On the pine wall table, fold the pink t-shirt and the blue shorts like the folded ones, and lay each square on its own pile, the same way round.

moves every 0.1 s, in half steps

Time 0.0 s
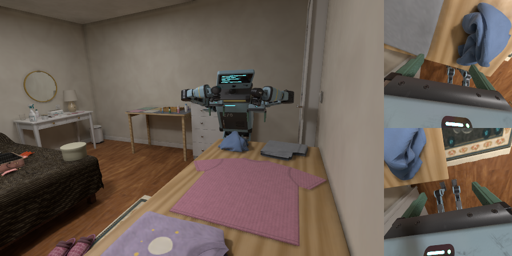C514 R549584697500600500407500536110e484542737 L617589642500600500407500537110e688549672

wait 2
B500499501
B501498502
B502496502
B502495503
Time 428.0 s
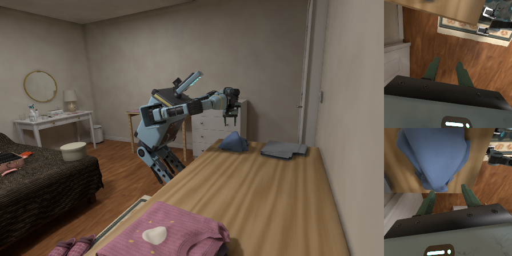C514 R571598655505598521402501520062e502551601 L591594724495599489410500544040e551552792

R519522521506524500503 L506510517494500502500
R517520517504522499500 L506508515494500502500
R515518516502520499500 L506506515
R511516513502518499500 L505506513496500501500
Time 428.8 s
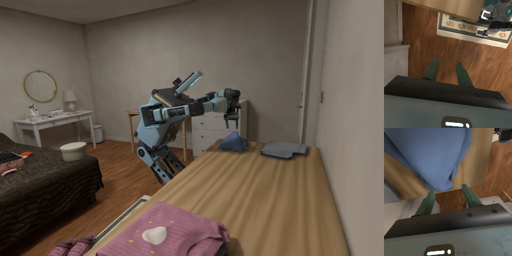C514 R575604660511597523410500543065e505555605 L593597729493599485410500544040e548555797

R501508502
R501518504
R504526505
R505530507
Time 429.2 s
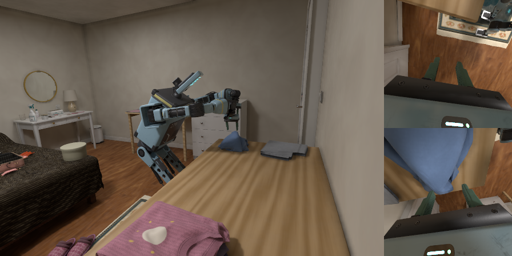C514 R576608661511597523410500543065e505556605 L593597729493599485410500544040e548555796

R504534509
R504534509
R505532507
R505532507
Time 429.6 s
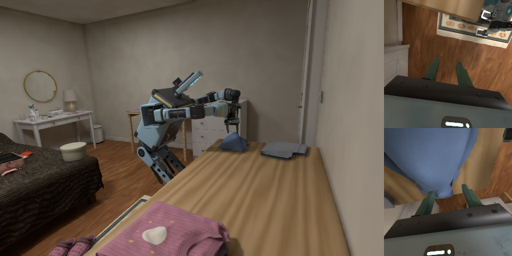C514 R577616663511597523410500543065e506560607 L593597729493599485410500544040e548555796

R503528507
R502520506
R501512504
hold
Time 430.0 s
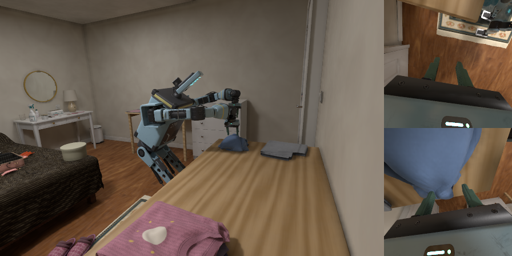C514 R577619664511597523410500543065e507563608 L593597729493599485410500544040e548555796

hold
hold
hold
R500500500500500500486
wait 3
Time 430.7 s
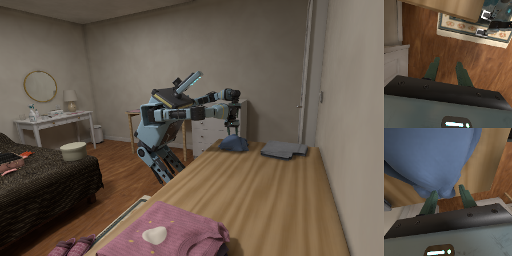C514 R577619664511597523410500543051e507563608 L593597729493599485410500544040e548555796

R500500500500500500487
hold
R500500500500500500487
R498500501
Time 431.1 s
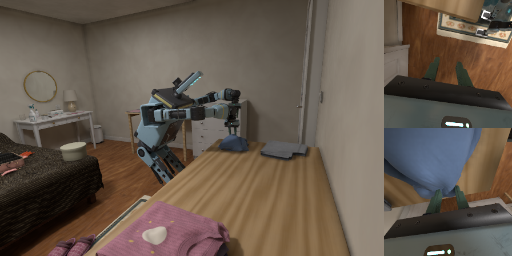C514 R577619664511597523410500543026e507563608 L593597729493599485410500544040e548555796

hold
hold
R500500500500500500487
hold
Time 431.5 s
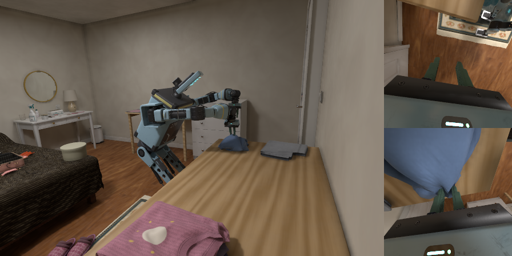C514 R577619664511597523410500543013e507563608 L593597729493599485410500544040e548555796

hold
hold
R500500500500500500487
hold
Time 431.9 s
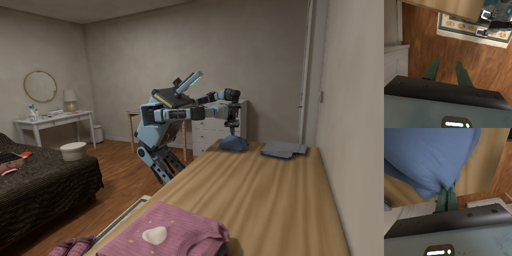C514 R577619664511597523410500543004e507563608 L593597729493599485410500544040e548555796

R498500501
hold
hold
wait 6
R500488500 L499500498e501494497
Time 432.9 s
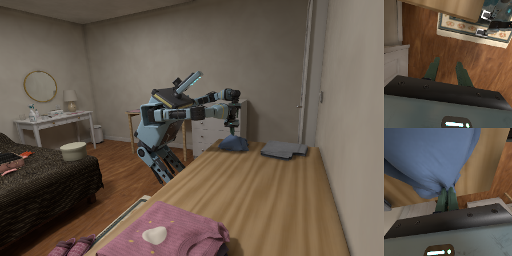C514 R577619664511597523410500543004e506563608 L593597729493599485410500544040e548555796

R500476500 L499500496e499490498
R499466498 L498500494e501496497
R496464495 L497500493502500499500e501498497
R495458493 L497500493
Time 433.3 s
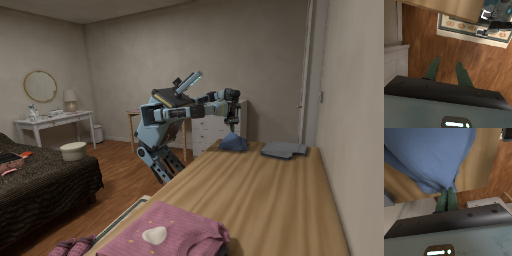C514 R576612663512597523410501543004e506559607 L592597728493599485410500544040e549554796

R493456492 L496500491502500499500
R491452488 L495500491
R491450486 L494500490502500499500
R488446485501500502500 L496500489504500499500
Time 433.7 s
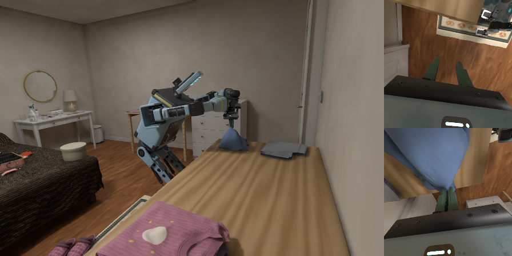C514 R574601661511597523410501543004e504554605 L591597725493599487410500544040e549553795

R487444482 L495500487
R482442475500496500500 L492500486502500499500
R478436470498492501500 L492500484504500499500
R472432459496490501500e477460474 L491500482
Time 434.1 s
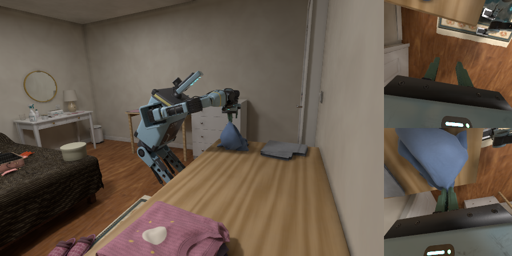C514 R570588655510597523408500539004e501548601 L590597722494599489410500544040e551552793

R467432453497488503500e471458470 L490500480503500497500
R462434446497488503500e469466465 L490500480503500497500
R459438443496490501500 L490500480504500499500
R457446439496490501500 L490500480504500499500
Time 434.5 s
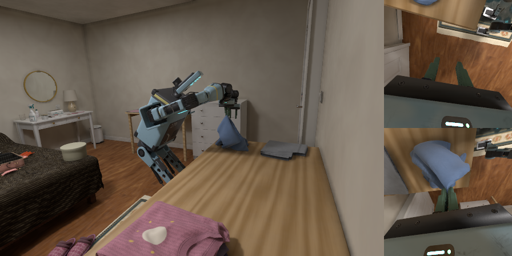C514 R562575643508597521405501532004e495540593 L588597718496600492410500544040e552551790

R457454439497490503500 L490500480506500498500
R457464439499488503500 L492498479
R460472440498486501500 L492500479504500499500
R461478442498486501500 L492500479
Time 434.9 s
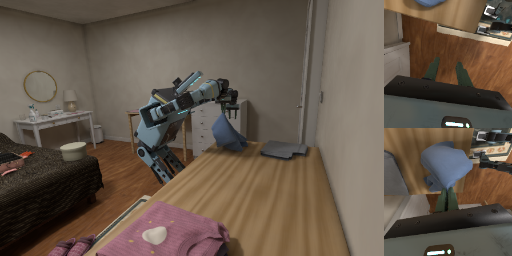C514 R553567630505598520403500523004e487538584 L586597713497600495410500544040e554550786

R461480442496486501500 L492500479504500499500
R463484442496488501500 L492500479
R463484443498488501500e462494468 L495500481504500499500
R464486445498488501500 L497500480
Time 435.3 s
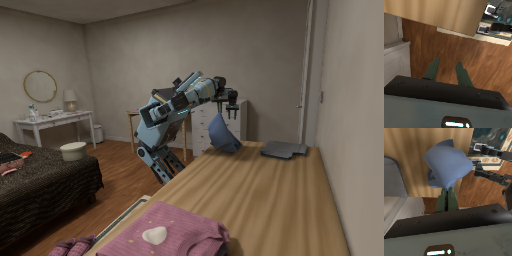C514 R545564618503598519401500514004e479537576 L585597709498600497410500544040e555549782

R467488446498488501500 L495500481501500497500
R469492448498490501500 L496500484501500497500
R469492452498490501500 L498500484502500499500
R472494455498492501500 L498500484502500499500
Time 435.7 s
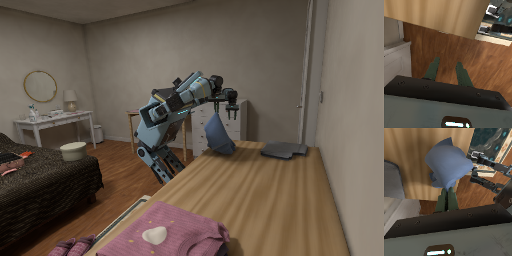C514 R538562607502598518400500506004e472538570 L584597705499600498410500543040e557548779

R475496458499492503500 L497500486502500499500
R477498464499492503500 L498498488502500499500
R480498471498494501500 L499500492502500499500
R489498483 L500500496
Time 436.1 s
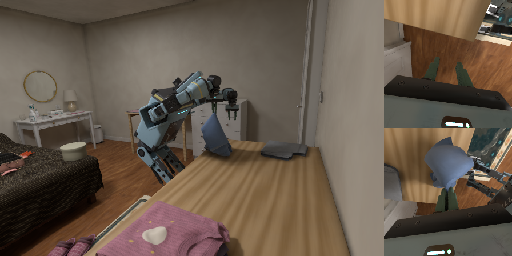C514 R534562600500599517400500501004e467539567 L583597703500600500410500544040e558548776

hold
L500500500
hold
hold
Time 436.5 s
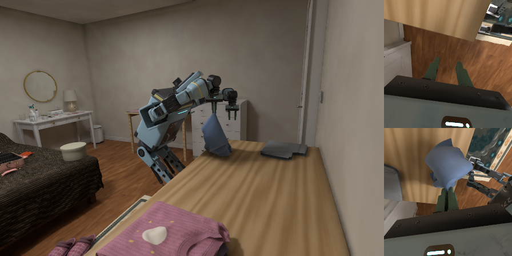C514 R534562599500599517400500502004e467540566 L583597703500600500410500544040e558548776

hold
hold
R500500500
hold
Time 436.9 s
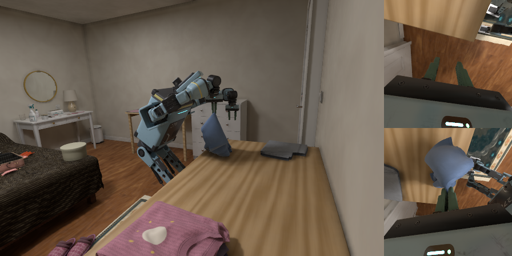C514 R534562599500599517400500502004e467540566 L583597703500600500410500544040e558548776

hold
hold
hold
hold
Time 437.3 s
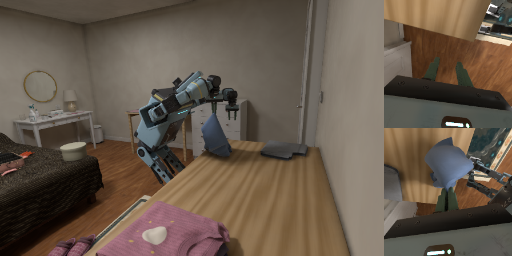C514 R534562599500599517400500502004e467540566 L583597703500600500410500544040e558548776

hold
hold
hold
hold
hold
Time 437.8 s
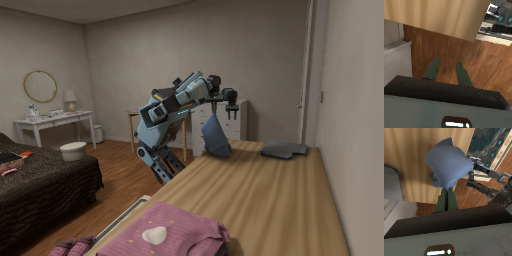C514 R534562599500599517400500502004e467540566 L583597703500600500410500544040e558548776

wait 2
R501498504 B500498500
R503498507 B500496500
R504498511502498499500 B500494500
R506500515 B500492500
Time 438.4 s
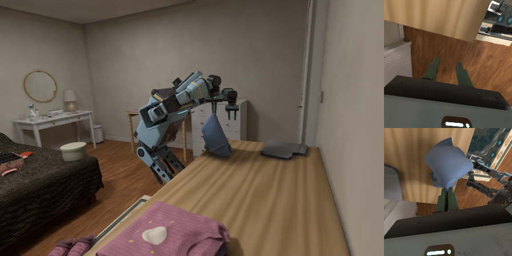C514 R534562600500598517400500501004e467539565 L583597702500600500410500544040e557548775

R510500520 B500489500
R510498522 B500488500
R511498524 B500487500
R513498527e511490513 B500485499
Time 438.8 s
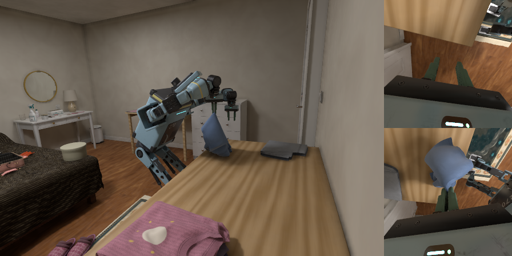C514 R534562600500598518400500501004e468539563 L581597697500600500410500544040e555548770

R513500529 B500484499
R512498525 B500484500
R514498527 B500485500
R515498528 B500485500
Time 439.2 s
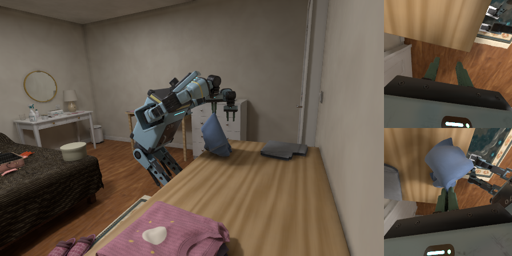C514 R533562599500598518400500501004e468537560 L578597691500600500410500544040e552548764

R513500527 B500486500
R511500524 B500487500
R510498520 B499489500
R509498518 B499490500
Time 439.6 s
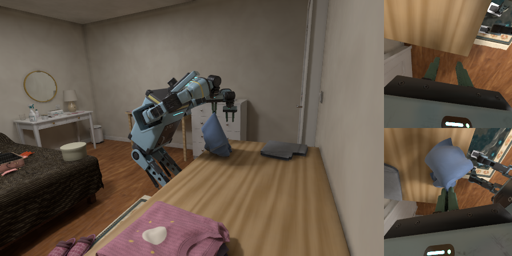C514 R534562599500598518400500501004e469537558 L575597686500600500410500544040e550548759

R506498515 B500492500
R504500509 B500494499
R504500505
hold
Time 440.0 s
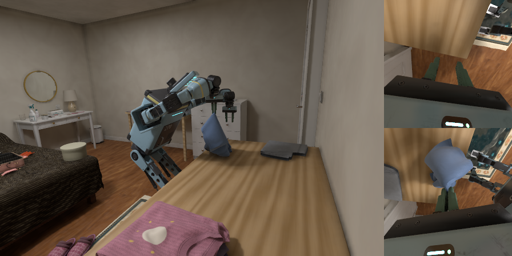C514 R533562599500598518400500501004e469537557 L574597683500600500410500544040e548548756

hold
hold
hold
hold
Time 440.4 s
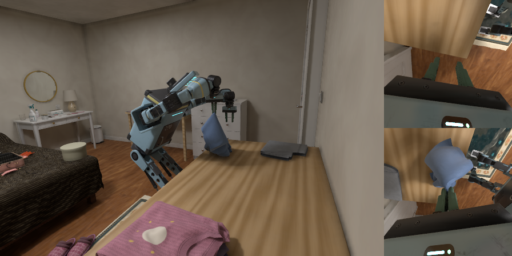C514 R533562599500598518400500501004e469537557 L574597683500600500410500544040e549548756

hold
hold
hold
L507498484500504500500
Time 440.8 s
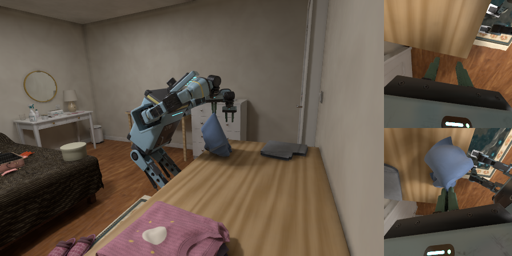C514 R533562599500598518400500501004e469537557 L574597683500600500410500544040e548548756

L512494470500510500500
L516494458500514500500
L518494452500516500500
L519494448500518500500
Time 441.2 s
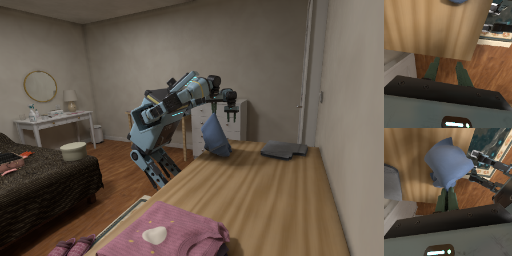C514 R533562599500598518400500501004e469537557 L577596675500600500415500552040e551547748

L519494443500518500497
L518496440499520498500
L517496438499522498500
L516496436500524500500
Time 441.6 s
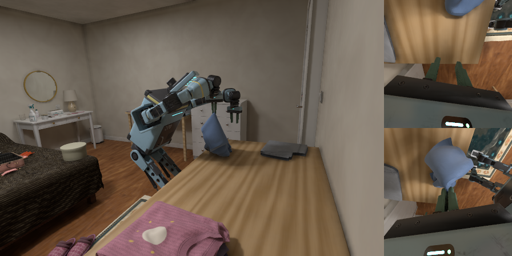C514 R533562599500598518400500501004e469537557 L581595662500600500423500564037e553547734

L513496433500524500500
L508498431499526498500
L502498433499528498500
L494500434499528498500
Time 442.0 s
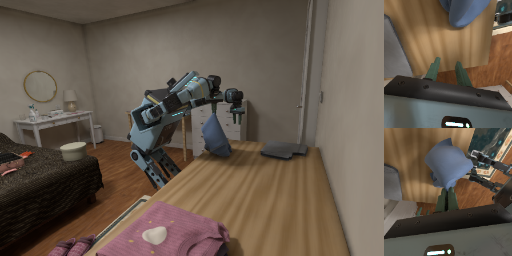C514 R533562599500598518400500501004e469537557 L583595648500600500438500578037e553547719

L488504434500530500497
L483512434500534500497
L480522431500536500500
L478532431499536498500
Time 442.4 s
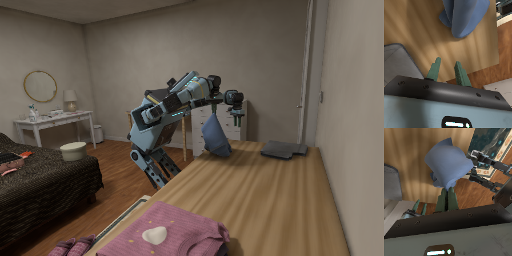C514 R533562599500598518400500501004e469537557 L579597633499600500459500591034e550549704

L479540433499536498500
L480544441500536500500
L480546448500534500500
L482544460499528498500
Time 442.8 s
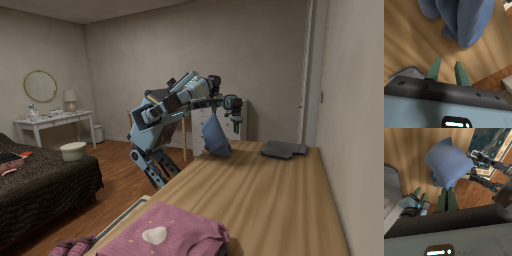C514 R533562599500598518400500501004e469537557 L574606620500600500484500599034e546555692

L484542470499524498500
L484540476500518500500
L480542482500512500500
L480540488500508500500
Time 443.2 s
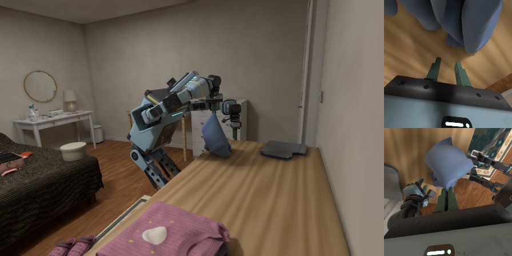C514 R533562599500598518400500501004e469537557 L570615614500600500498500600034e544560687

L480538493500508500500
L481536496500508500500
L482534498500508500500
L484532502500506500500
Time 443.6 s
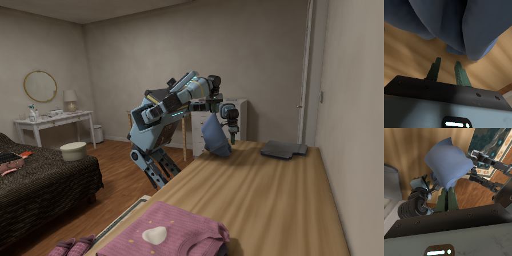C514 R533562599500598518400500501004e469537557 L566623613500600500504500600034e545563687

L486526503500504500500
L494516500500502500500
hold
hold
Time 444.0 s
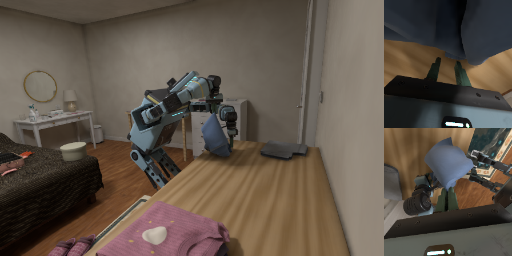C514 R533562599500598518400500501004e469537557 L565627614500600500506500600034e545565688

hold
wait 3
L494502500500502500500
L487504501e501494504
L484510498500502500500
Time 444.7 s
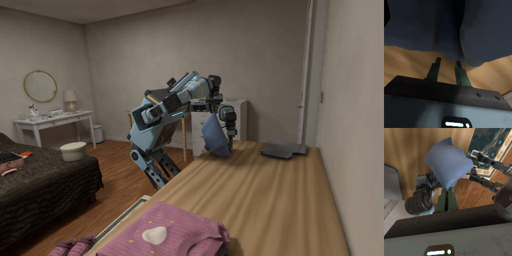C514 R533562599500598518400500501004e469537557 L563628614500600500507500600034e545565688

L484514498500504500500
L486520497500504500500
L491524499500504500500
L496530500
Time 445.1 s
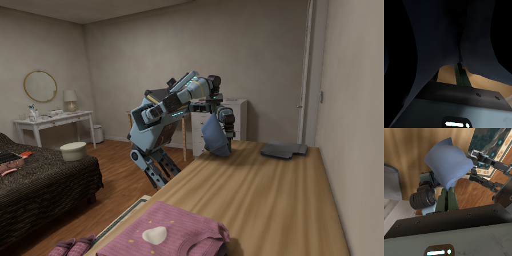C514 R533562599500598518400500501004e469537557 L560632613500600500510500599034e545566688

L500532500
L500532500
L500528500
L500516500
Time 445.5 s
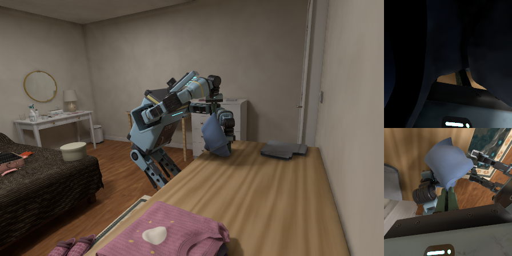C514 R533562599500598518400500501004e469537557 L560638613500600500510500599034e545570688

L500506500
hold
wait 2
L500504500500500500496
hold
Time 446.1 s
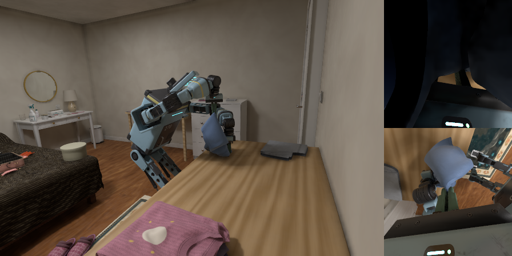C514 R533562599500598518400500501004e469537557 L560638613500600501510499599031e545570687

hold
hold
L500504500498500501494
hold
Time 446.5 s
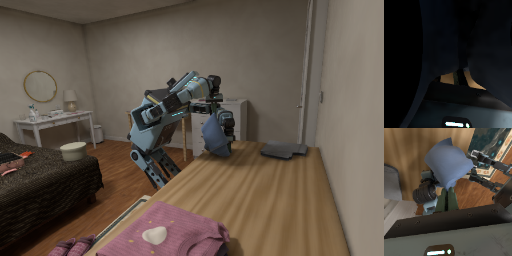C514 R533562599500598518400500501004e469537557 L560638613500600500510500599025e545570687

hold
L500506500500500500494
hold
hold
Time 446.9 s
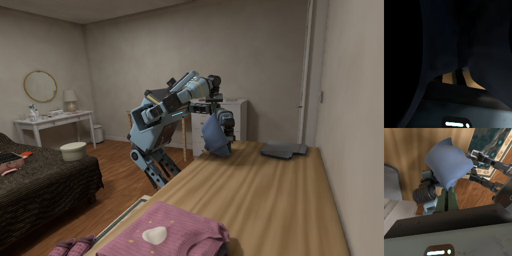C514 R533562599500598518400500501004e469537557 L560638613500600501510499599019e545570687

L500504500498500501494
hold
L500506500
L500506500500500500495
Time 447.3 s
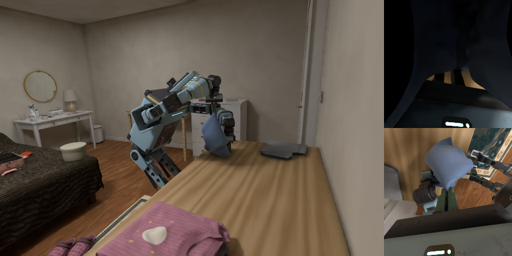C514 R533562599500598518400500501004e469537557 L560638613500600500510500599010e545570688

hold
hold
L500504500500500500497
hold
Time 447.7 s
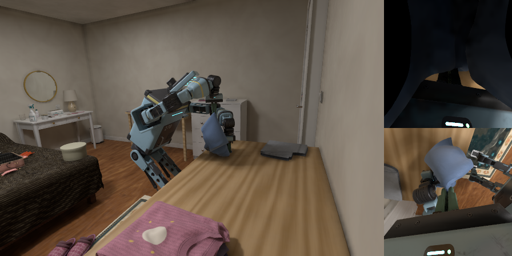C514 R533562599500598518400500501004e469537557 L560638613500600500510500599004e545570688

L500506500500500500504
hold
L500506500500500500495
hold
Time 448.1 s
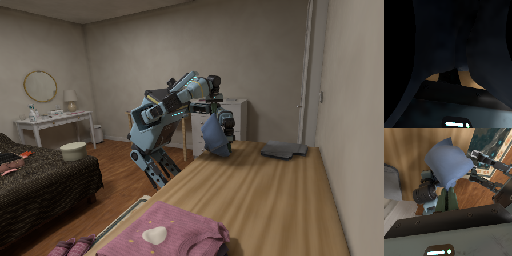C514 R533562599500598518400500501004e469537557 L560638613500600500510500599002e545570688

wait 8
L503500501500498500500
L506494504
L508488505500496500500
L509482507500494500500
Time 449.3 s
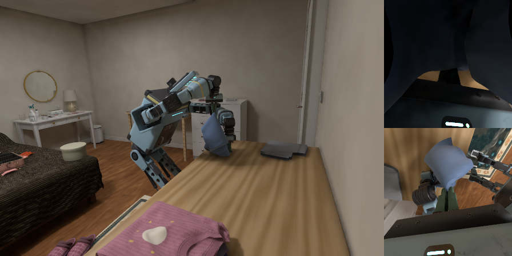C514 R533562599500598518400500501004e469537557 L561637614500600500509500600002e545569688

L509478507500494500500
L511476506500494500500
L510478505500494500500
L508480505500494500500
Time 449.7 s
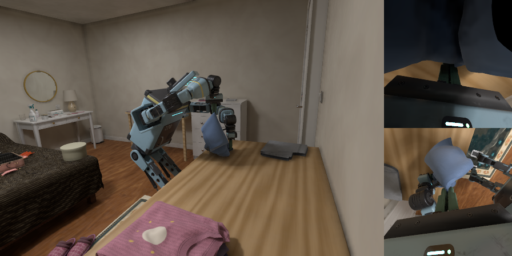C514 R533562599500598518400500501004e469537557 L564632615500600500504500600002e546567689

L508482505
L508486503500496500500
hold
L500498500
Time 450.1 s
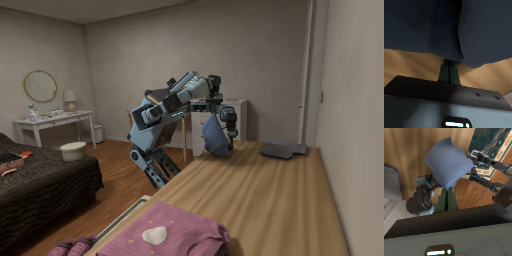C514 R533562599500598518400500501004e469537557 L565630616500600500501500600002e546566690

hold
hold
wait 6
R493504492 L503498501500498500500
R485510482 L507498502500494500500
